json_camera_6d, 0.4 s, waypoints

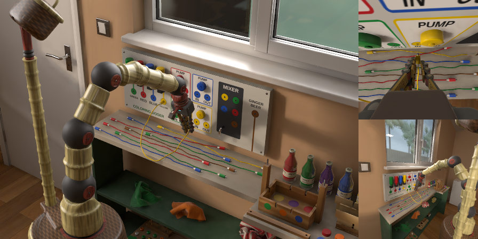R 46 40 2414, 21 66 73, 82 28 -49, 13. Base. Camera 1346, 0 -87 -50
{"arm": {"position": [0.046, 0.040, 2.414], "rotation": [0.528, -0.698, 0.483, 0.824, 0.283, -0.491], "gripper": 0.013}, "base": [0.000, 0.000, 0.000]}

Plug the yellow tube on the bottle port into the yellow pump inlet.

{"arm": {"position": [0.052, 0.036, 2.421], "rotation": [0.528, -0.699, 0.483, 0.824, 0.283, -0.491], "gripper": 0.011}, "base": [0.000, 0.000, 0.000]}
